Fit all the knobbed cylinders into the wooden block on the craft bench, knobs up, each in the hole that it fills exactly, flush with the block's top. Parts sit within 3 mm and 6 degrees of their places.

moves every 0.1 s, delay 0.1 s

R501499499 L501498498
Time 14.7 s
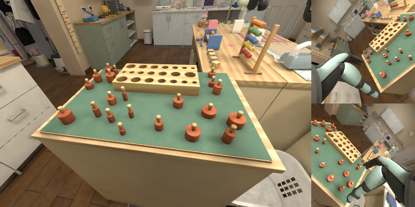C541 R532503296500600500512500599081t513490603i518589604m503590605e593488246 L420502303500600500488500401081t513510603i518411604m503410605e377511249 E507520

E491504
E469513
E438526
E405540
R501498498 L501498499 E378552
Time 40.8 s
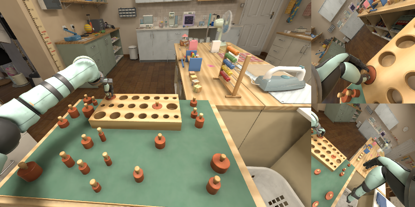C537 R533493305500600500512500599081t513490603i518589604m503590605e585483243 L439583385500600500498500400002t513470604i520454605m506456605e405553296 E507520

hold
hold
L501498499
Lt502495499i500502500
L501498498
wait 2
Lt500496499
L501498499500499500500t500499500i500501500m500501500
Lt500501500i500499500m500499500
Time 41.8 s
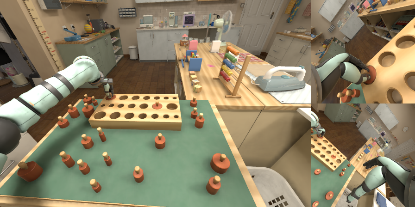C537 R533493305500600500512500599081t513490603i518589604m503590605e585483243 L439583385500600500498500400003t513471604i520454606m506456605e406553296 E507520

L501498498t500501500i500498500m500498500
L501498498500499500500t500502500i500497500m500498500
Lt500503500i500497500m500497500
L501495498t500506500i500492500m500492500
L501491498t500508500i500489500m500486500
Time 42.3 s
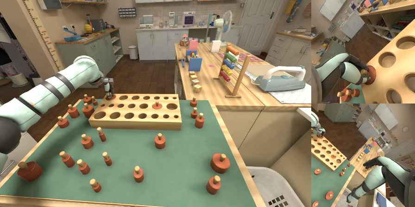C537 R533493305500600500512500599081t513490603i518589604m503590605e585483243 L440583385500600500499500400009t513474605i520451606m506453605e406552296 E507520

L500481499500499500500t500505500i500492500m500490500
L498473499t500502500m500495500
L487476501500497500500
L472485504500495500500m500501500
L458496506500492500500
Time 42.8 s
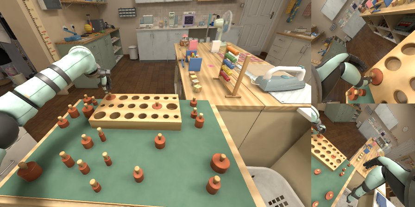C537 R533493305500600500512500599081t513490603i518589604m503590605e585483243 L433573387500600500504500400025t513479605i520442606m506442605e406548297 E507520

L450504508500490500500
L452507508500490500500
L458507506501491501500
L466508504501493501500
L474509503501495501500
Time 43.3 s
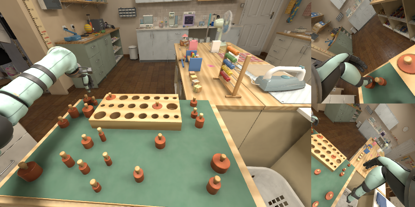C537 R533493305500600500512500599081t513490603i518589604m503590605e585483243 L411577391501600500519500402025t513479605i520442606m506443605e405548296 E507520

L484509502500497501500
L494508500500498501500
L499504499
hold
hold
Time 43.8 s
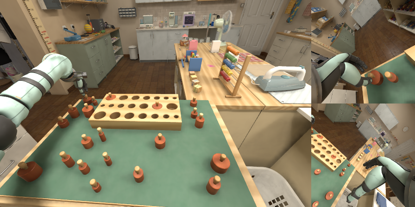C537 R533493305500600500512500599081t513490603i518589604m503590605e585483243 L404582392500600500524500403025t513479605i520442606m506443605e406549296 E507520

hold
hold
hold
L502498497
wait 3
L501509498t500494500i500506500m500505500
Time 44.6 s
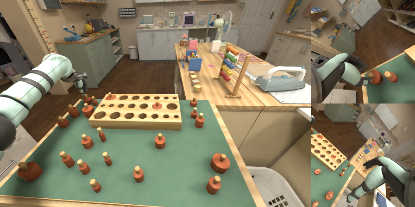C537 R533493305500600500512500599081t513490603i518589604m503590605e585483243 L404582392500600500524500403025t513479605i520442606m506443605e405550296 E507520

L500519497
L500517498i500507500m500506500
L500509498t500495500i500507500m500506500
L501503498t499495500i500507500m500506500
Lt499495500i499507500m500506500
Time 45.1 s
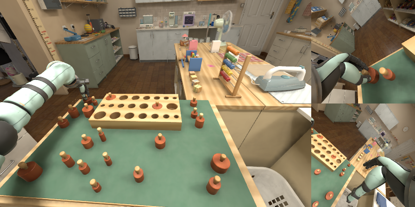C537 R533493305500600500512500599081t513490603i518589604m503590605e585483243 L404589392500600500524500403007t513471605i521452606m506451606e404553295 E507520

Lt500495500i499507499m500506500
L501496497t500498499i499504498m500501499
L501485498t501493497i499505498m499502498
L504472498500501500500t501492497i499503498
L514461496500504500500i499503499e507481502
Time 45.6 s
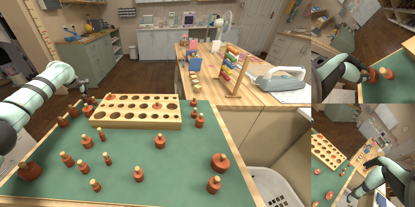C537 R533493305500600500512500599081t513490603i518589604m503590605e586483243 L405583392500600500523500403003t512470604i520455606m505454605e405551296 E507520

L525458494500507500500i499504499
L537465492500510500500t501494499
L546477491500513500500
L550486491500514499500
L552492490500515499500
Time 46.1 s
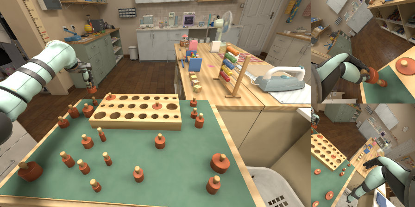C537 R533493305500600500512500599081t513490603i518589604m503590605e585483244 L425569389500600500503500400003t512469605i521454606m505454605e407545297 E507520

L552496490500515500500
L550498490500514500500
L545501491499513499500
L538505493499511499500
L529510494500509499500
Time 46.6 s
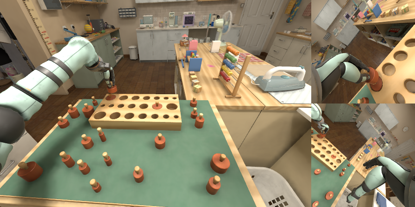C537 R533493305500600500512500599081t513490603i518589604m503590605e585483243 L448569385500600500480500402002t512469605i521454606m505454605e412547300 E507520

L520513495500506500500
L511511497500503500500e504505501
L504508498e501503500
L501504498
hold
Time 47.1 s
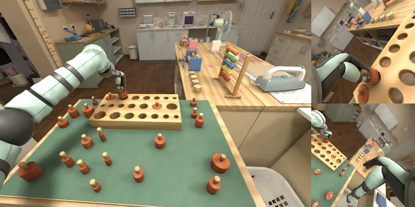C537 R533493305500600500512500599081t513490603i518589604m503590605e585483243 L456575384500600500472500404002t512469605i521454606m505454605e413550300 E507520

hold
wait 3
L499499499
Lt502494498i498505498m500501500
hold
hold
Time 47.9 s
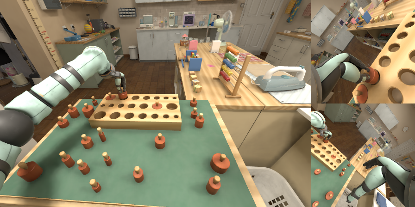C537 R533493305500600500512500599081t513490603i518589604m503590605e585483243 L456576384500600500472500404003t512469605i520454606m505454605e413550300 E507520

L500500499
L500502500
L500502500
L500502499
L500505498
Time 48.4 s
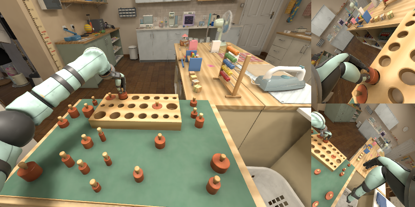C537 R533493305500600500512500599081t513490603i518589604m503590605e585483243 L456577384500600500472500404003t512469605i520454606m505454605e413551300 E507520

L500508498
L500511499
L500513499
L500508498
hold
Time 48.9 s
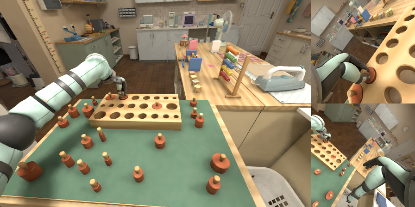C537 R533493305500600500512500599081t513490603i518589604m503590605e585483243 L456583384500600500473500404003t513469605i520454606m505454605e412554299 E507520

Lt500494498
hold
Lt500496499i499504499
L500499499500501500500t500499500i500501500m500501500
Lt501500500i500499500m500499500
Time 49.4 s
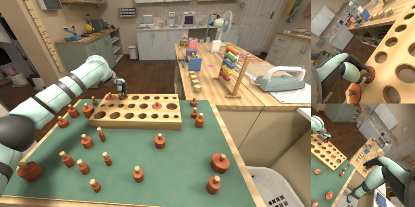C537 R533493305500600500512500599081t513490603i518589604m503590605e585483243 L456583384500600500472500404003t512470605i520454606m505455605e412554299 E507520

L500498498t501501500i500498500m500498500
L500498498500501500500t500502500i500497500m500497500
L500498499t500502500i500497500m500497500
L500497499t500505500i500492500m500494500
L501495499500501500500t500508500i501486500m500491500
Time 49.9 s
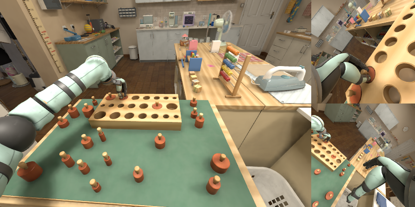C537 R533493305500600500512500599081t513490603i518589604m503590605e585483243 L455583384500600500471500404014t512475605i520448606m505449605e412554299 E507520

L501491498t500506500i500491500
L500481498i500497500
L498473498
L487476494
L474482489
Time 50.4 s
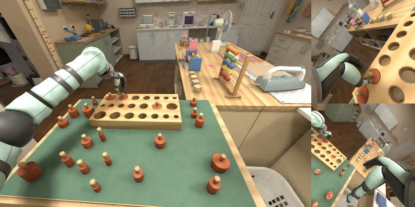C537 R533493305500600500512500599081t513490603i518589604m503590605e585483243 L453574383500600500470500405024t512479605i520442606m505443605e411550299 E507520

L461490485
L452495483500499500500
L448499481
L448500481
L449500481
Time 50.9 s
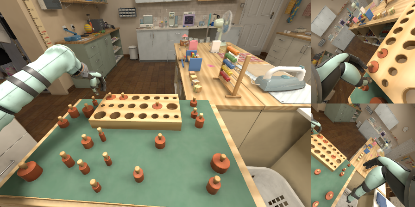C537 R533493305500600500512500599081t513490603i518589604m503590605e585483243 L428572375500600500471500404024t512479605i520442606m505443605e393550288 E507520

L451501481
L455502483500499500500
L460503485
L468504488
L476505491
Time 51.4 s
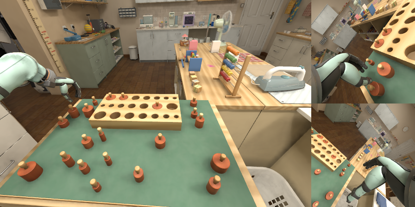C537 R533493305500600500512500599081t513490603i518589604m503590605e586483244 L404574367500600501472501404024t512479605i520442606m505443605e381549275 E507520

L485506493
L493507496
L498504498
hold
hold
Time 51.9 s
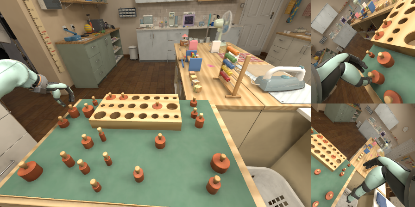C537 R534493305500600500512500599081t513490603i518589604m503590605e586483244 L400578365500600500472500404024t512479605i520442606m505443605e379550273 E507520

hold
hold
L502498499
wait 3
L501508498t500493500i500507500m500505500
L500518498e500506501
L500517499t500493500i500508500m500506500e500505500
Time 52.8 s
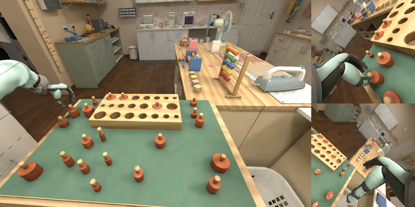C537 R534493305500600500512500599081t513490603i518589604m503590605e585483244 L400581365500600500472500404018t512476605i520446606m505445606e378551272 E507520

L501510499t500494499i500508499m500506499
L501504498t500494499i500508499m500506499
Lt500495500i500507499m500505500
Lt500501500i500501499m500504500
L501496499t501497499i499502499m500500499
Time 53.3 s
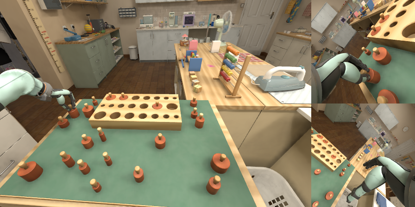C537 R534493305500600500512500599081t513490603i518589604m503590605e586483244 L400585365500600500472500404004t512470605i521455606m505453606e378552272 E507520

L502484499t501494498i499502499m500500499
L505470498t501494498
L515461495m500502499
L528459492t500496499i499503499
L540467490m500503499
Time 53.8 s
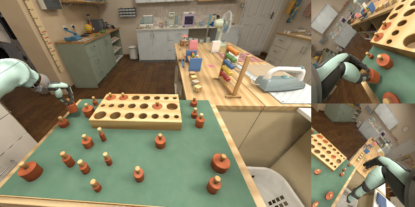C537 R534493305500600500512500599081t513490603i518589604m503590605e586483244 L407570364500600500472500404003t513469604i520455605m505452605e379546274 E507520

L548480488t500495499
L552491488i499503499
L554497488
L554499487
L554500487
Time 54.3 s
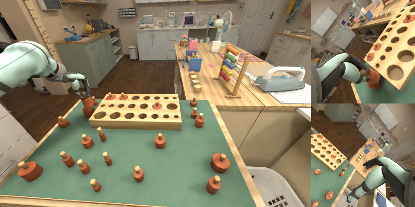C537 R533493305500600500512500599081t513490603i518589604m503590605e585483244 L431566358500600500472500404002t512469604i520455605m505453605e384545280 E507520

L553500487
L552500487
L548501488
L541502490
L534504491
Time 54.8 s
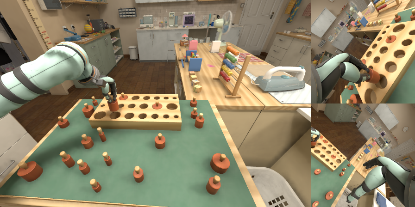C537 R533493305500600500512500599081t513490603i518589604m503590605e585483244 L461568352500600500472500404002t512469604i520455605m505453605e395545289 E507520

L526505493
L516507495
L508507497
hold
L501500499
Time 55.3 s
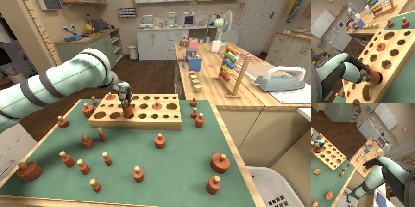C537 R533493305500600500512500599081t513490603i518589604m503590605e585483244 L469571350500600500472500404002t512469604i520455605m505453605e399546292 E507520

hold
hold
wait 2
L499498499
hold
hold
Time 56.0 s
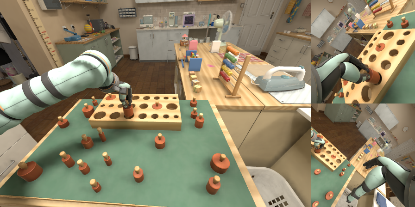C537 R533493305500600500512500599081t513490603i518589604m503590605e585483244 L469571350500600500472500404002t512469604i520455605m505453605e399547292 E507520

hold
L500502499
L501506498
L501511498
L500516499
